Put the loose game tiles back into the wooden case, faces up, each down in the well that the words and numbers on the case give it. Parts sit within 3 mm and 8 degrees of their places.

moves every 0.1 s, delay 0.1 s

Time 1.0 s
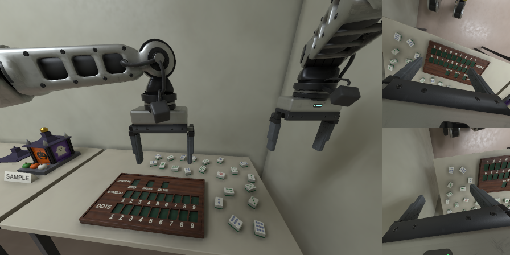C520 R566537322500600500400500501110e529473260 L483542316500600500400500500110e417499288 E500520

hold
B500500503
B500500512
B500500525
L499500500 B500500538
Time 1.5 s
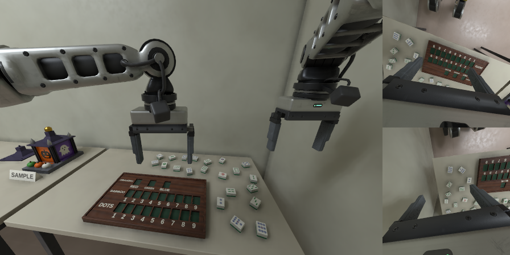C520 R565537322500600500400500501110e529473260 L483542316500600500400500500110e417499288 E500520

R499500501 B500500549
R499500501 L499500500 B500500558
R499500500 L499500500 B500500566
B500500572
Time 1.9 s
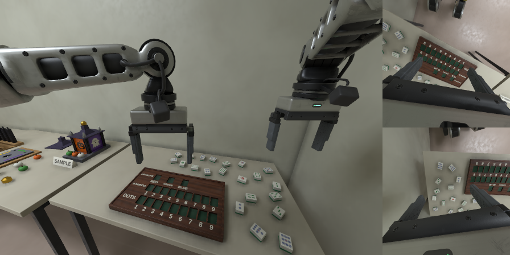C520 R565537322500600500400500501110e530473260 L483542316500600500400500500110e419499290 E500520

R499500500 B500500576
B500500578
B500500577
B500500574
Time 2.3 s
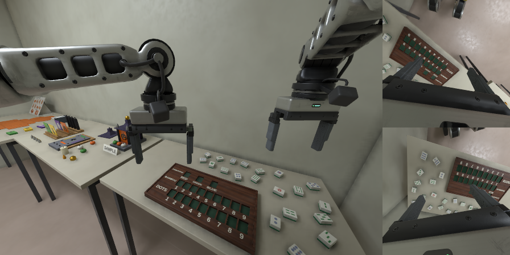C520 R565537322500600500400500501110e529474260 L483542316500600500400500500110e417499288 E500520

B500500569
B500500562
B500500553
B500500543
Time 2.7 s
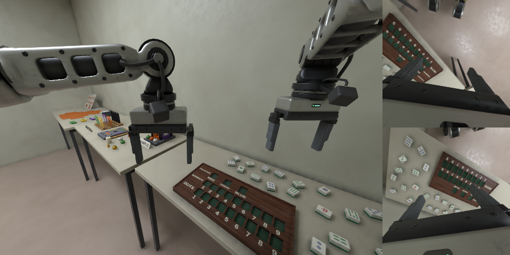C520 R565537322500600500400500501110e530474260 L483542316500600500400500500110e419499290 E500520

R501500499 B500500532
B500500520
L501500500 B501500508
R502500500 B509500501
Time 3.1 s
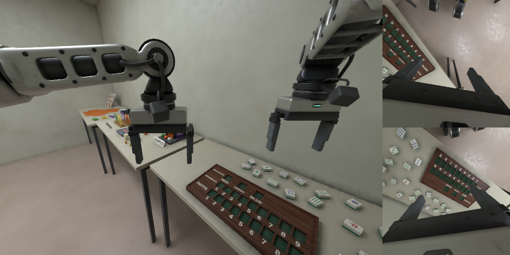C520 R565537322500600500400500501110e529473260 L483542316500600500400500500110e417499288 E500520

B523500499
R500501502 B538500500
B550500501
B557500501
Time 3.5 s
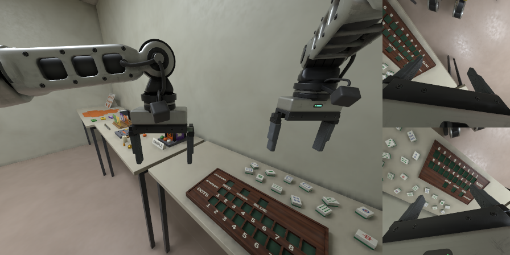C520 R566537322500600500400500501110e529473258 L483542316500600500400500500110e417499286 E500520

B559500500
B556500500
B549500500
B538500501
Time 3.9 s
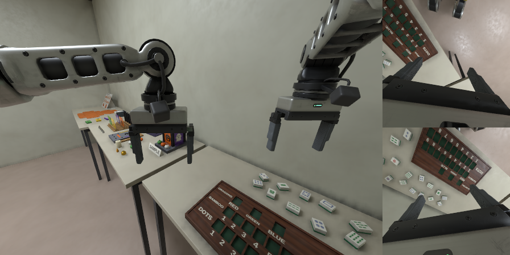C521 R565537322500600500400500501110e529473260 L483542316500600500400500500110e417499288 E500520

B524500501
B509500499
B502500493
B503500483
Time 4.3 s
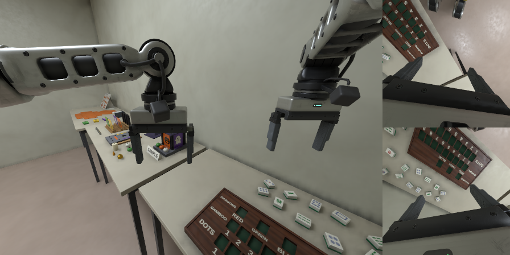C521 R565537322500600500400500501110e529473260 L483542316500600500400500500110e417499288 E500520

B508500470
R501501502 L501501502 B513500459
B516499449
R501500499 L502500500 B518499441
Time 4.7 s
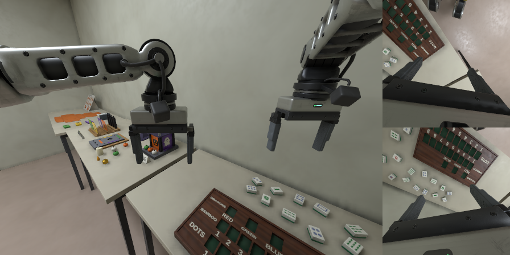C520 R566537322500600500400500501110e528473260 L483542316500600500400500500110e416499286 E500520

B520499433
R501500500 B522499427
B523498423
B524498422
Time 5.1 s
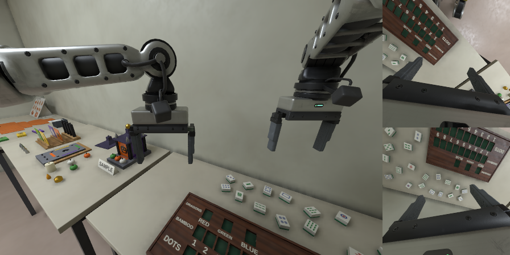C520 R566537322500600500400500501110e529473260 L484542316500600500400500500110e418499288 E500520

B524498422
B523499424
B521499427
B520499432
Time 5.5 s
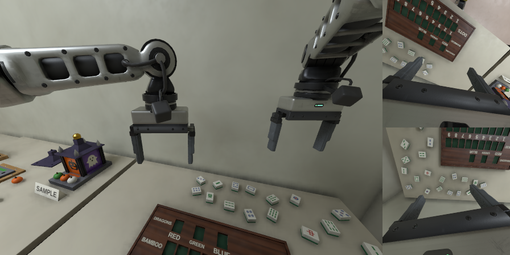C520 R566537322500600500400500501110e529473260 L484542316500600500400500500110e418499288 E500520

B518498439
B515499448
B512499458
B509500469
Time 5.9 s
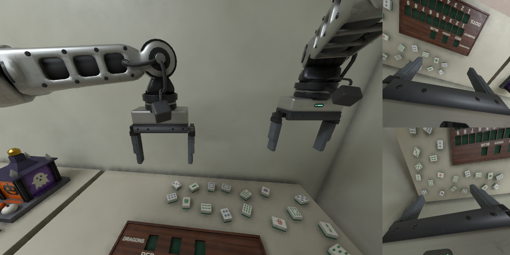C520 R566537322500600500400500501110e529473260 L484542316500600500400500500110e418499288 E500520

R499500500 L499500500 B506500481
L499500500
R498500500 L498500499
hold
